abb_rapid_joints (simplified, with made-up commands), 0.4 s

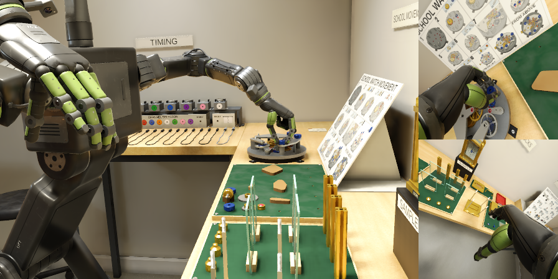R joints -17 79 59 116 86 -97 16, 349 -456 255, 0 0 -100, 100 0 0, 96, tips 15 -12 123, 21 106 124, 4 106 125, -13 107 122, -28 104 102. L joints 112 81 -122 119 56 -58 62, 452 384 63, 0 0 -100, -97 -23 0, 11, tips 24 -33 123, 25 -63 125, 5 -56 124, -10 -42 57, -21 -41 52. Torso joints 430. Base. Camera 684 -835 344, -36 91 -21, 93 35 -5
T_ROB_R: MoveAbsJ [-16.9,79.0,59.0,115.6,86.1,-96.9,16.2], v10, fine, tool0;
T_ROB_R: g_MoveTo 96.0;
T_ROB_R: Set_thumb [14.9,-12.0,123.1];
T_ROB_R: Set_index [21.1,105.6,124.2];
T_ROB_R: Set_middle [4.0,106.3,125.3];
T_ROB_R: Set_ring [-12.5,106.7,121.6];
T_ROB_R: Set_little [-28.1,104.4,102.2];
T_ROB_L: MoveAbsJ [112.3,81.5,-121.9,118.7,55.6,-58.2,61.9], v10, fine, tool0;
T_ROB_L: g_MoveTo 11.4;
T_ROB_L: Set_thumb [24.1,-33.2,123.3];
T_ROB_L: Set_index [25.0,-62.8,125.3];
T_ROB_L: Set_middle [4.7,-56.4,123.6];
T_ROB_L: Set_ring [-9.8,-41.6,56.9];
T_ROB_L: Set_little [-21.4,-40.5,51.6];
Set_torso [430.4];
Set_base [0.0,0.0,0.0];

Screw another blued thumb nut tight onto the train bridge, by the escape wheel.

T_ROB_R: MoveAbsJ [-16.9,78.9,59.0,115.5,86.1,-96.9,16.1], v10, fine, tool0;
T_ROB_L: MoveAbsJ [112.5,81.5,-121.6,118.7,56.0,-58.2,61.2], v10, fine, tool0;
T_ROB_L: g_MoveTo 16.1;
T_ROB_L: Set_thumb [23.8,-29.9,123.3];
T_ROB_L: Set_index [24.8,-66.2,125.6];
T_ROB_L: Set_middle [4.7,-59.9,123.9];
T_ROB_L: Set_ring [-10.5,-41.2,56.0];
T_ROB_L: Set_little [-21.1,-40.7,51.1];
